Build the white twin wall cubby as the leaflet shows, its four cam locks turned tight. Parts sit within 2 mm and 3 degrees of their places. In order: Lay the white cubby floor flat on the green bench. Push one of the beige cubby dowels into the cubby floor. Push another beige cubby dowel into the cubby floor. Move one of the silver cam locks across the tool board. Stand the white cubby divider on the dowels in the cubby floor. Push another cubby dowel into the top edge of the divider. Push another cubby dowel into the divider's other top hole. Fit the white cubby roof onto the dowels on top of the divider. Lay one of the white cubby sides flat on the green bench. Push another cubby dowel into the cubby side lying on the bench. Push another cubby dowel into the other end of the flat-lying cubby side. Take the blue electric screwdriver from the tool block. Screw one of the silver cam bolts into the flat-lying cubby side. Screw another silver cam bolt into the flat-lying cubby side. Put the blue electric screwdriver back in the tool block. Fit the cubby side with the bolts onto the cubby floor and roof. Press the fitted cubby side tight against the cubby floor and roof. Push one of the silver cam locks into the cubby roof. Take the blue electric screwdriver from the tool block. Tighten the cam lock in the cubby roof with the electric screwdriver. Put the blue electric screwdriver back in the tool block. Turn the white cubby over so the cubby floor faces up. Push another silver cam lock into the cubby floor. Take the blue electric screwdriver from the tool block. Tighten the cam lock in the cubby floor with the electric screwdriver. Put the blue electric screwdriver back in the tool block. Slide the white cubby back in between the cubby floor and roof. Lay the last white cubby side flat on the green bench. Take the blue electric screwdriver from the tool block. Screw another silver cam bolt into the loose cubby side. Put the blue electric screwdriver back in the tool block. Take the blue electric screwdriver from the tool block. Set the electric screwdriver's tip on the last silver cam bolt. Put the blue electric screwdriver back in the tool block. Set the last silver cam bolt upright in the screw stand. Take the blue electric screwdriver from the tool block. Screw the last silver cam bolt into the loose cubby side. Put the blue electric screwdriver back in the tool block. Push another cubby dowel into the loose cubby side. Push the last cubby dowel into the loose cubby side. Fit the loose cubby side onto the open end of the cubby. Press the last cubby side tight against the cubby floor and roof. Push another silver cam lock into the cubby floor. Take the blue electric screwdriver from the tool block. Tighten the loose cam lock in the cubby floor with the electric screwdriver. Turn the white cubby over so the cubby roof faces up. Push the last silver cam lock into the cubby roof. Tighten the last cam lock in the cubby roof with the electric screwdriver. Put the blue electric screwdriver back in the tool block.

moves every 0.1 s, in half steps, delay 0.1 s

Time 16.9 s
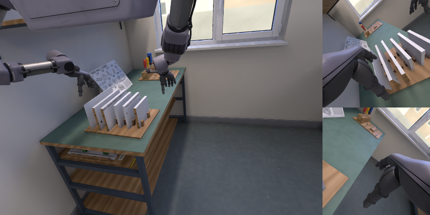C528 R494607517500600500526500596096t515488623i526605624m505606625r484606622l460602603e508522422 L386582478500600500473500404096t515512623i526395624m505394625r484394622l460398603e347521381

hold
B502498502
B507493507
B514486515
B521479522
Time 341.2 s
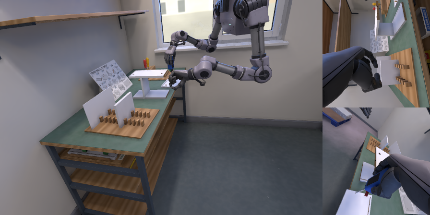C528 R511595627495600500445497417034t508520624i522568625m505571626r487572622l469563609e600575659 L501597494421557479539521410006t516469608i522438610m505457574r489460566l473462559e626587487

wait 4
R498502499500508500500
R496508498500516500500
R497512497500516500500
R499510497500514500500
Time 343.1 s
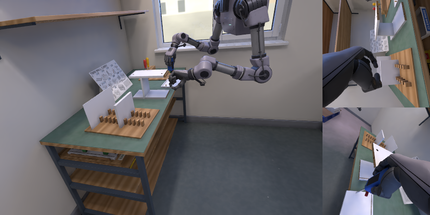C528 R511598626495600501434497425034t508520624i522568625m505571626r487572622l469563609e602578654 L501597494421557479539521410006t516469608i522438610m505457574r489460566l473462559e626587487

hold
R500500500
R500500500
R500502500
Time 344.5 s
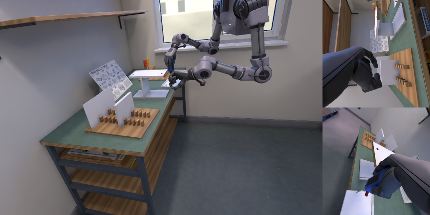C528 R510599626494600501428496430034t508520624i522568625m505571626r487572622l469563609e604581650 L501597494421557479539521410006t516469608i522438610m505457574r489460566l473462559e626587487

R495500496503538499500
R495498496502538501500
R494498498500536500500
R496498498500538500500
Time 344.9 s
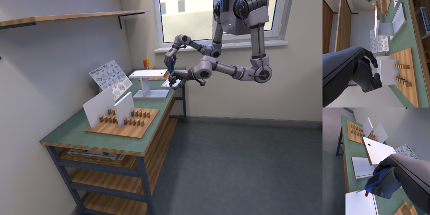C528 R510600625495600502412497453034t508520624i522568625m505571626r487572622l469563609e605586637 L501597494421557479539521410006t516469608i522438610m505457574r489460566l473462559e626587487

R494498498502538501500
R494500498502536501500
R493500497500536500500
R494500500500538500500
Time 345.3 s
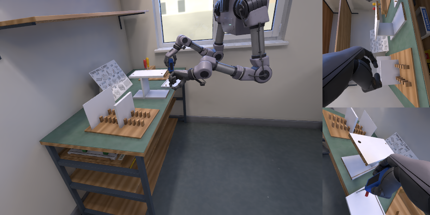C528 R508600625496600503402497479034t507520623i522567625m505571626r487573622l469563609e604589621 L501597493421557479539521410006t516469608i522438610m505457574r489460566l473462559e626587487

R494500500503536499500t509540486i498479492
R494500500503536499500
R494500500500536500500
R498502499500522500500
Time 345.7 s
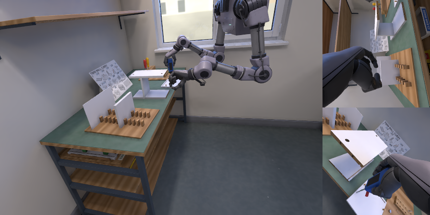C528 R507600625497600504400497506034t506520623i522567625m505571626r487573622l469563609e602589608 L501597493421557479539521410006t516469608i522438610m505457574r489460566l473462559e626587487

R500504500
hold
R502506501t511540486
hold
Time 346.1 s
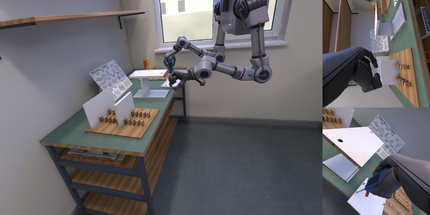C528 R507600625497600505401497512034t506520623i522567625m505571626r487573622l469563609e602589606 L501597494421557479539521410006t516469608i522438610m505457574r489460566l473462559e626587487

R503508499
hold
hold
hold
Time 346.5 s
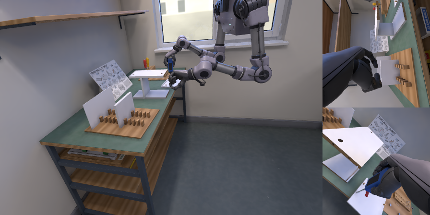C528 R507600625497600505401497512034t508520624i522567625m505571626r487572622l469563609e602589606 L501597494421557479539521410006t516469608i522438610m505457574r489460566l473462559e626587487

hold
hold
R502508501500502500500
hold
